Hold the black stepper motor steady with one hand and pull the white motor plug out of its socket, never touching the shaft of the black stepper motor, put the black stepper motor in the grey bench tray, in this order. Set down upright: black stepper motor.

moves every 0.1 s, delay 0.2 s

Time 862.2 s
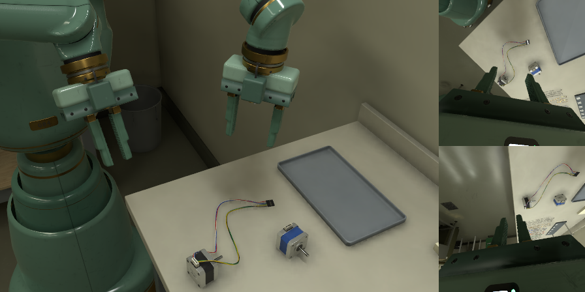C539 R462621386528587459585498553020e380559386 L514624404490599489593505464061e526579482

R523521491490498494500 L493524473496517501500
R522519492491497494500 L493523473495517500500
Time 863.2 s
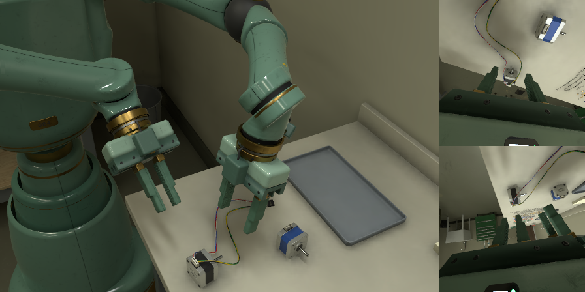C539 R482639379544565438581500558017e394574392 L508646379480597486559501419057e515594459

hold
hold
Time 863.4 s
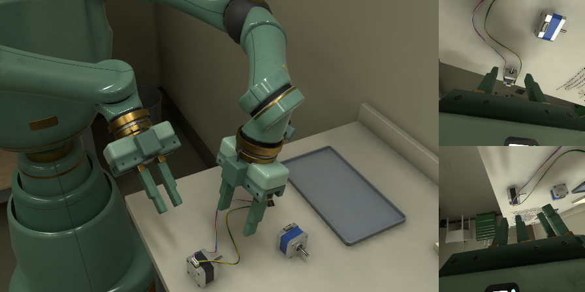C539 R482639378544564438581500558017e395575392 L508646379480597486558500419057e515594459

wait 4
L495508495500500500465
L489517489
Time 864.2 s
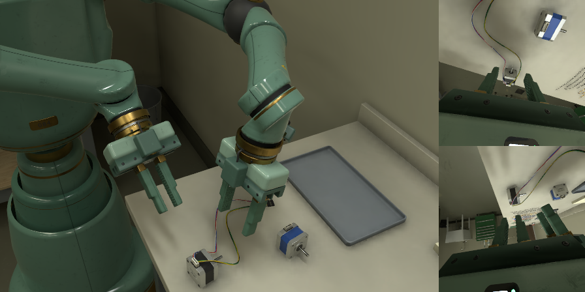C539 R482639379544564438581500558017e395575392 L508647378480597485559500419039e514595458

L489529491
L493528495
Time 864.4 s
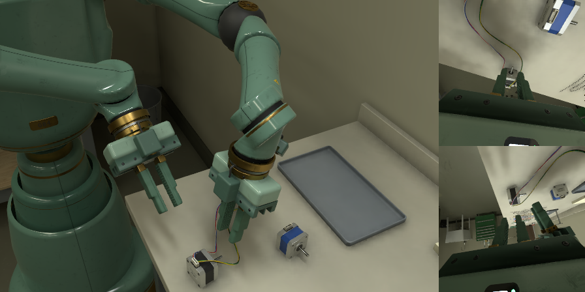C539 R482639378544564438581500558017e395575392 L504653375480597486559500419022e512598455

L496524497500500500500
L497518498
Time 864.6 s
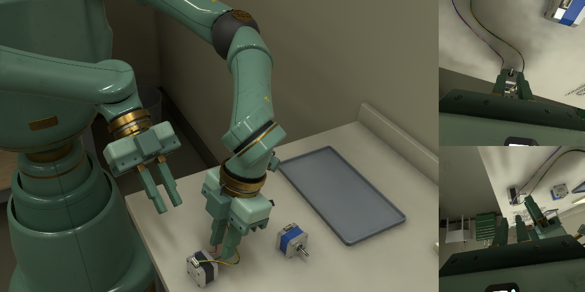C539 R482639378544564438581500558017e395575392 L502658373480597486558500419022e509601452

L499509500
L499503500500500500535
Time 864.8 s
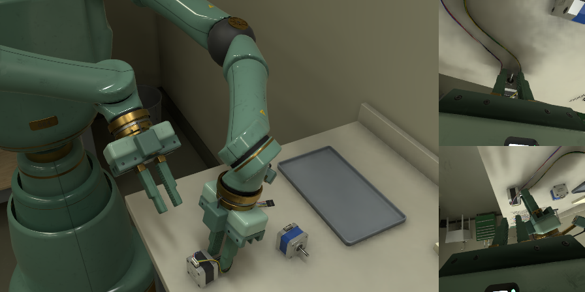C539 R482639379544564438581500558017e395575392 L501665372480597486558500419022e507604451

L500502500500500500500
hold
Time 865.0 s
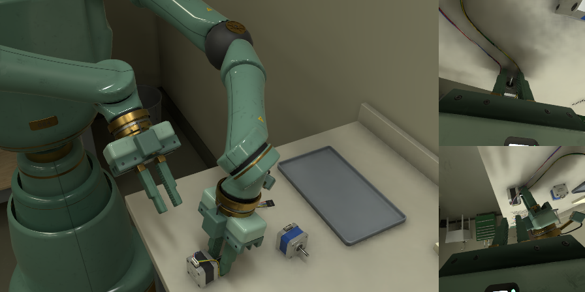C539 R482639378544564438581500558017e395575392 L501667372480597486558500419022e506604451

hold
hold
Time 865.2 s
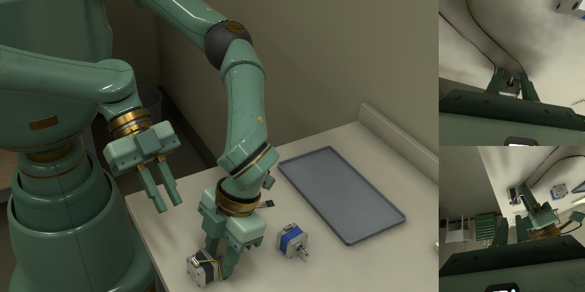C539 R482639379544564438581500558017e395575392 L501666372480597486558500419052e506605451

hold
R500500500
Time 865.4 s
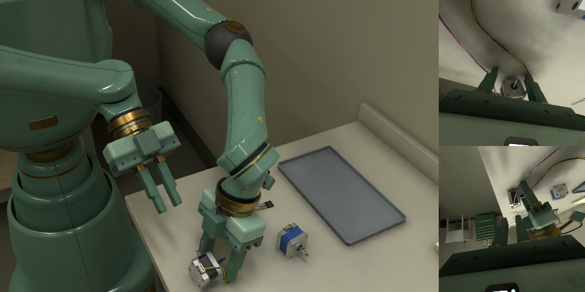C539 R482639379544564438581500558017e395575392 L501667372480597486558500419057e506605451

R501501498 L498501499499500503500
R503501496 L496500498496500506500
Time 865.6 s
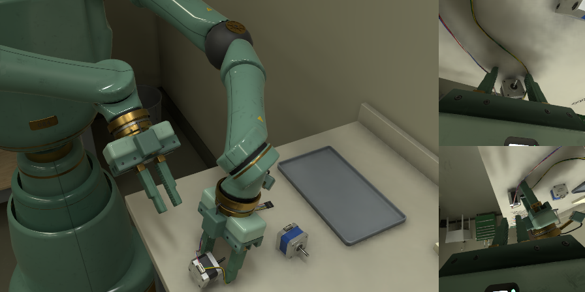C539 R482639379544564438581500558017e395575392 L501667372481597486558500419057e506605451

R505502493 L493499496494500509500
R506502492 L491498494492500512500
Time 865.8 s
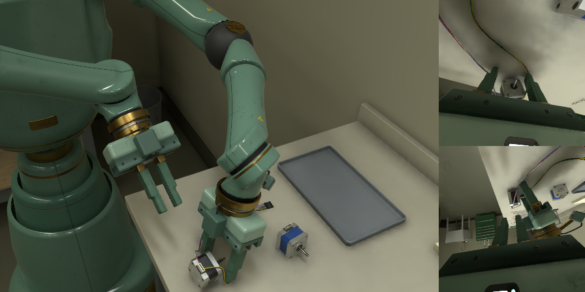C539 R482639378545564438581500558017e395575392 L501667371480597486558500419057e506605451

R506503490 L491498494491500513500
R507503490 L492498495490500514500e505509510
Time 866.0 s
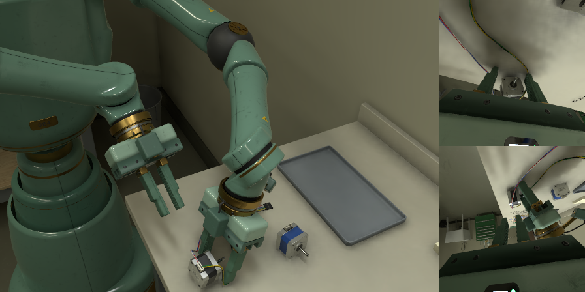C539 R484640377544565438581500558017e395576392 L499666371473594481558500419057e507606453

R507503490 L493498496489500514500
R508503490 L494497497490500514500
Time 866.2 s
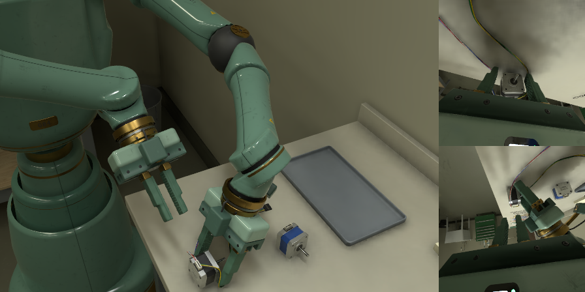C539 R485640375544565438581500558017e396577392 L498666369465590475558500419057e508608454

R508503489 L495497497490500514500
R507503489 L496498497490500513500
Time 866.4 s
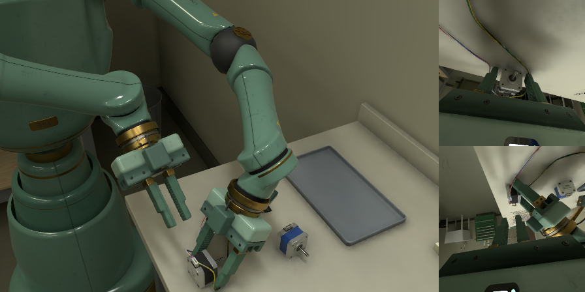C539 R486641372544565438582500558017e396579393 L496666368456584468559500419057e509610457

R506504490499500500500 L496498498491500511500
R506504492 L496498498493500509500
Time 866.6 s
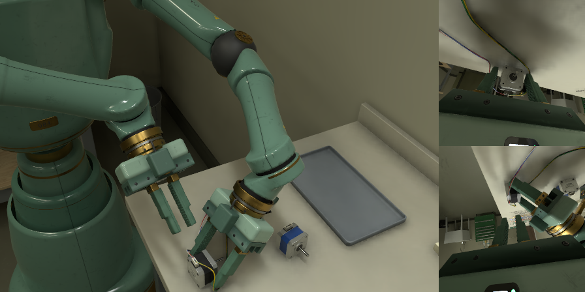C539 R488642370544565438582500558017e397581393 L495665367447576462558500419057e509613458

R505504494 L497498499495500507500
R504504495 L498498499497500505500
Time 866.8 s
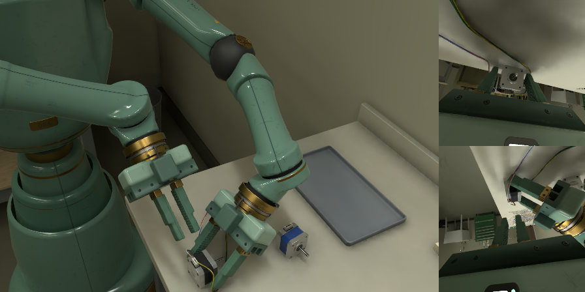C539 R489643368544565438582500558017e398583394 L494665367443570458558500419057e508616460

R503505495
R502506496 L499499500499500501460
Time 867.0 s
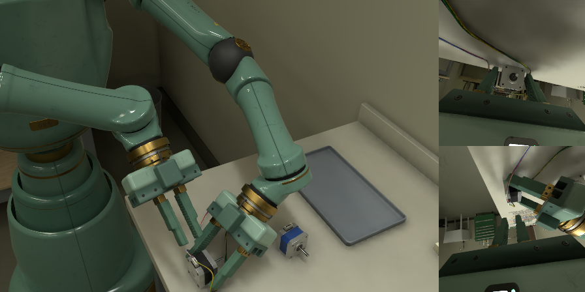C539 R491644366544564437582501558017e399584395 L494665366438565455558499419057e508618460

R502507497 L500500501500500500460
R502507497 L500500501500500500460
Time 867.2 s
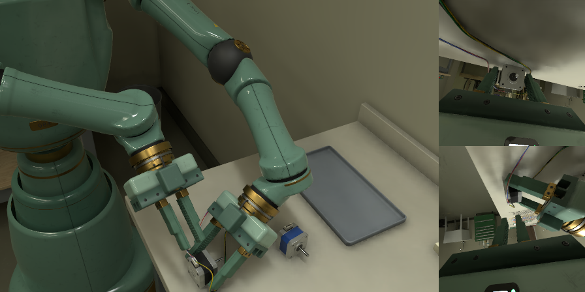C539 R492645365544564437582501558017e399586396 L493664366436562454558500419057e507618460

R502506498 L500500500500500500490
R501505498 L500500500500500500490
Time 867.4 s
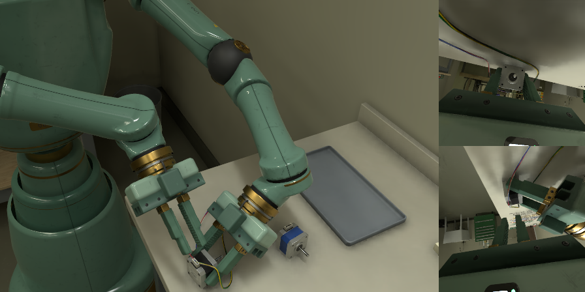C539 R492647364544564437582501558017e400587396 L493664366436562454558500419041e507618460

R501504498 L500503500500500500490
R501503499 L499507500
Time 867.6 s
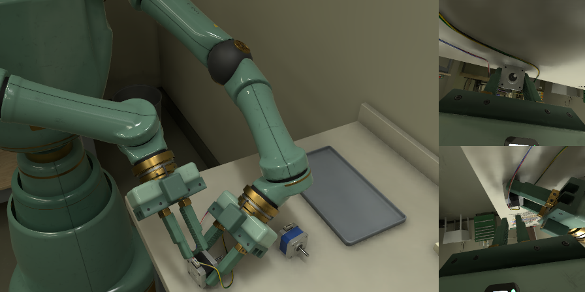C539 R493648363544564437582501558017e400589397 L493665366436561454558500419042e507618460

L499507501501500499500
R500501499
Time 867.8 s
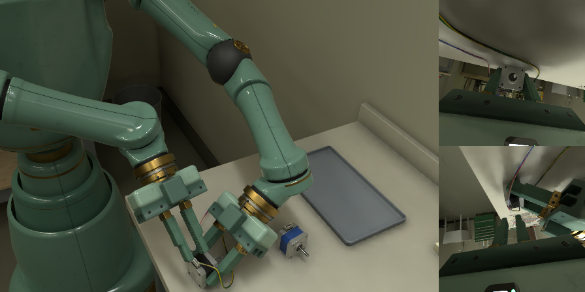C539 R493649363544564437582501558017e401590397 L494665366436561454558500419042e507618459

hold
hold
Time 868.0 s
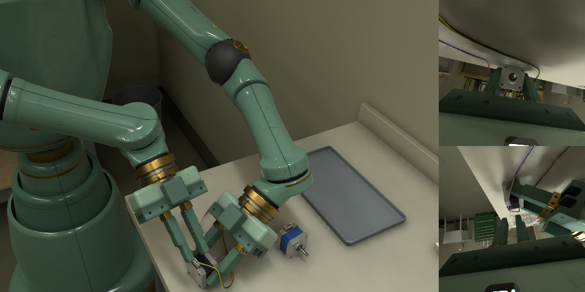C539 R493650363544564437582501558017e401590398 L494665366436561453558500419042e507618459

hold
R501503500
